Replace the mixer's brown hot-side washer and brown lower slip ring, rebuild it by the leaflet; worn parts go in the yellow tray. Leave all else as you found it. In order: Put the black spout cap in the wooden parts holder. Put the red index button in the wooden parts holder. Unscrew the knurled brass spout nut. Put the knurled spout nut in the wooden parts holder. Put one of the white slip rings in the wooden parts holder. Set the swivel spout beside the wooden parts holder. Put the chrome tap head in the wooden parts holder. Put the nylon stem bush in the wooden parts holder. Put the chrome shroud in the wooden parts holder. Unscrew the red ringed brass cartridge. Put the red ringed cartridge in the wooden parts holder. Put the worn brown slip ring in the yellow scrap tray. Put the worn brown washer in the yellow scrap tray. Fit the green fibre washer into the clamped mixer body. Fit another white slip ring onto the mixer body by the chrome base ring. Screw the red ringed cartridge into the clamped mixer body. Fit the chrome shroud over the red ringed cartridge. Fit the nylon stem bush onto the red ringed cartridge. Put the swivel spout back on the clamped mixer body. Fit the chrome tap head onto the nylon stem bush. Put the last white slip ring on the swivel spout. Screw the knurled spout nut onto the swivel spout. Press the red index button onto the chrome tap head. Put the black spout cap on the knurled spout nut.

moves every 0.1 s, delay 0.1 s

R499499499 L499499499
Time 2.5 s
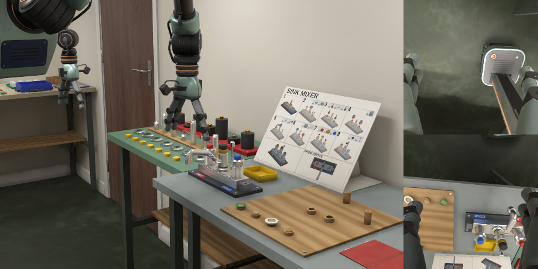C514 R492575577500600500434500575126t500425646i512574647m488574647e481447538 L380580708500600500566500425126t500575645i512426647m488426647e339454698

R499497499 L499497499
R499492499e500493502 L499492499e502493500
R499485499e501485502 L499484499e502485500
R499478498e500479501 L499478499e501479500
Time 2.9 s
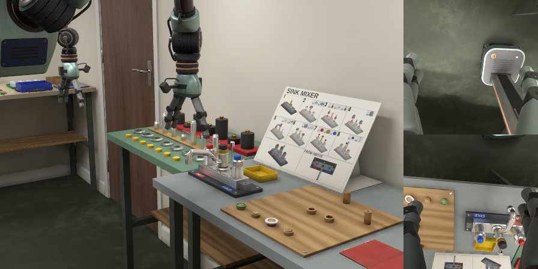C514 R493571577500600500434500575126t500425646i512574647m488574647e481444538 L381577708500600500566500425126t500575645i512426647m488426647e339451698

R499473498e498477498 L498473499e498477499
R499475499e499478500 L498475499e499478499
R499478499e500479502 L499477499e502479500
R499480499e501480503 L499480499e504480500
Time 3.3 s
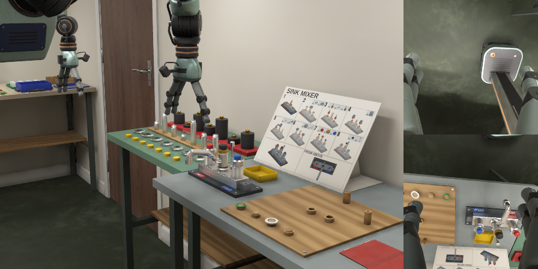C514 R492561576500600500434500575126t500425646i512574647m488574647e480435537 L380567708500600500566500425126t500575645i512426647m488426647e338441698

R499479499e501480502 L499479499e503479500
R499479499e501479502 L499480499e503479500
R499479498e501480502 L499479499e502479500
R499479498e501480502 L499478499e502479500
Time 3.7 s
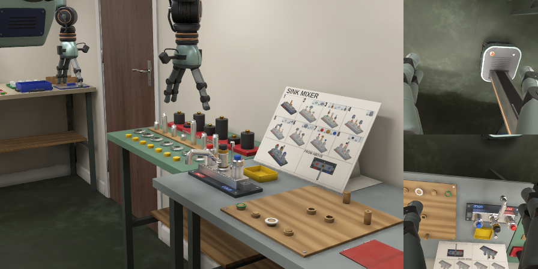C514 R493552577500600500434500575126t500425646i512574647m488574647e480426537 L381558708500600500566500425126t500575645i512426647m488426647e338432698

R499480498e501480503 L498479499e502480500
R499480499e501480504 L498480499e504480501
R499483499e502481506 L499484499e507481501
R499490499e502489506 L499490499e507488501
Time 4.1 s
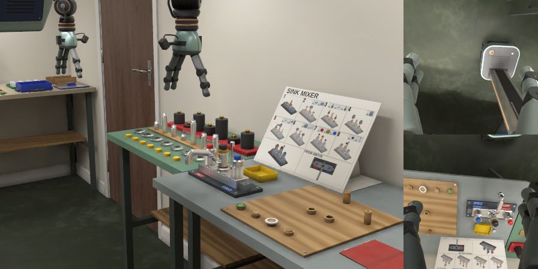C514 R492545576500600500434500575126t500425646i512574647m488574647e481417537 L380550708500600500566500425126t500575645i512426647m488426647e339424698

L499496499
hold
hold
hold
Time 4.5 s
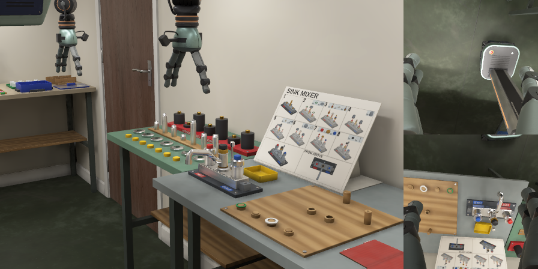C514 R493544577500600500434500575126t500425646i512574647m488574647e481416538 L381549708500600500566500425126t500575645i512426647m488426647e339423698

hold
hold
R498499500501500500500
R497499501502500501500
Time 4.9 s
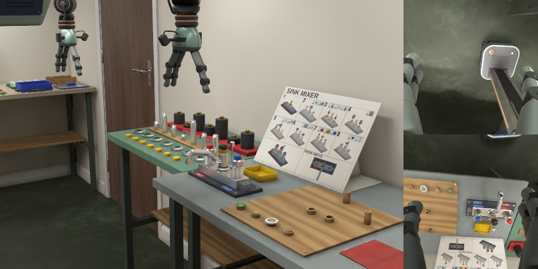C514 R492544577500600500434499575126t500425646i512574647m488574647e481416538 L380549708500600500566500425126t500575645i512426647m488426647e339423698

R496499502503501502500
R495499504504501502500 L499499499
R493499505505502503500
R492498507506502503500
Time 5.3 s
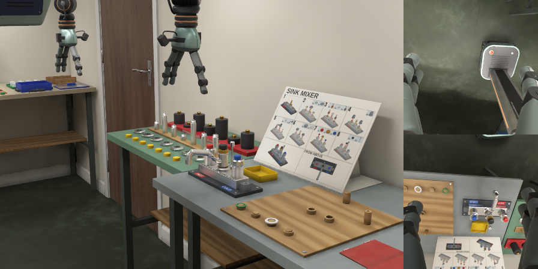C514 R490544579496600506435493576126t500425646i512574647m488574647e481417536 L381549708500600500566500425126t500575645i512426647m488426647e339423698

R492497509508502504500
R491496511509502504500
R491496513510503504500
R492495514511504504500
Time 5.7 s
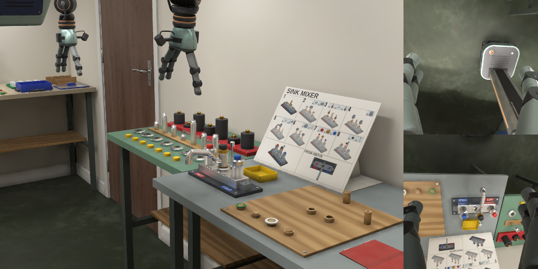C514 R487543584491598518439480577126t500425646i512574647m488574647e482418532 L381549708500600500566500425126t500575645i512426647m488426647e339423698

R493493515513504504500
R493491517514505504500
R494489518514506504500
R497488518515507503500
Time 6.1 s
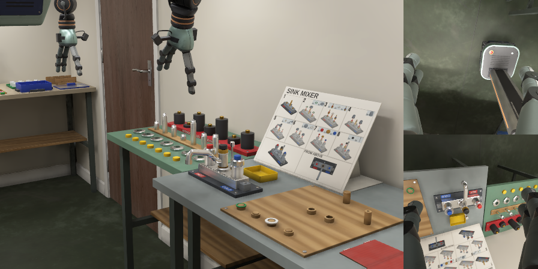C514 R485539593487592537446462575126t500425646i512574647m488574647e482421525 L381549708500600500566500425126t500575645i512426647m488426647e339423698

R500487518516507502500
R502485518516508501500
R505483517516510500500
R508483515515511500500
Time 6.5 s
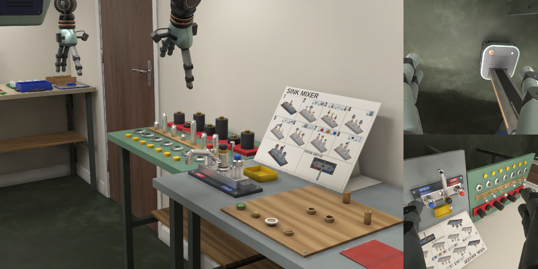C514 R486533602492581559456444570126t500425646i512574647m488574647e483426516 L381549708500600500566500425126t500575645i512426647m488426647e339423698

R510483513515512499500
R513483510514513499500
R516484506512514499500e498519476
R517486502510515498500
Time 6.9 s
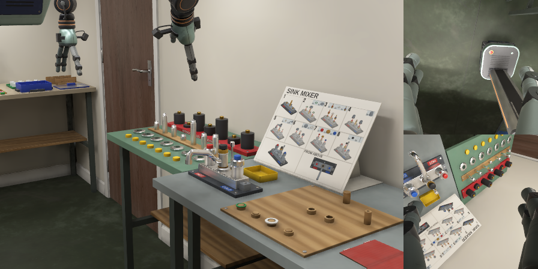C514 R492527607504568573468431565126t500425646i512574647m488574647e482432507 L381549708500600500566500425126t500575645i512426647m488426647e340423699

R519488499509517498500
R518491494507517499500
R515496491504516501500
R512501488501515502500
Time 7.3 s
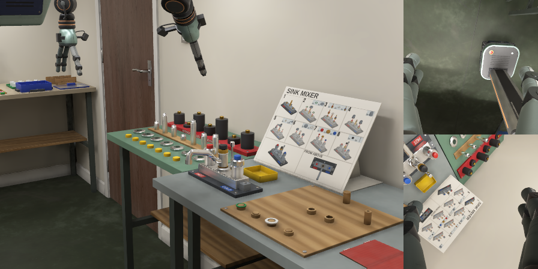C514 R500523606523560576483425564126t500425646i512574647m488574647e480442497 L381549708500600500566500425126t500575645i512426647m488426647e340423698

R508505485499514503500
R503509483497513505500
R498511482495512506500
R497510482492509505500e493523486
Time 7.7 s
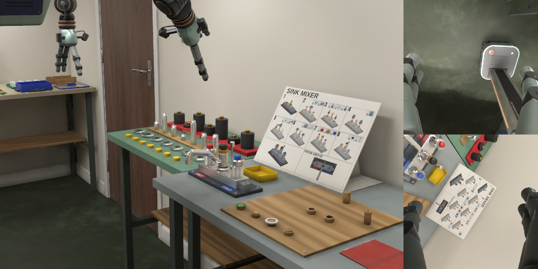C514 R503527600533565568501427569126t500425646i512574647m488574647e477454489 L381549708500600500566500425126t500575645i512426647m488426647e340423698

R500506482489505503500e493521488
R502500482487501502500e494515492
R502496481485498501500e496509495
R497494481484494502500e498509497
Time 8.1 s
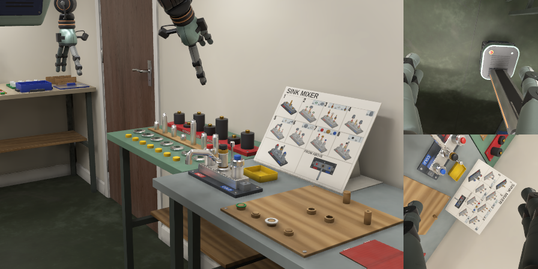C514 R504529593533577554506441581126t500425646i512574647m488574647e475461485 L381549708500600500566500425126t500575645i512426647m488426647e340423698

R489493483484490504500e497510496
R482491485485486506500e497510497
R475490486487482508500e498511499
R473489487489478508500e499516500
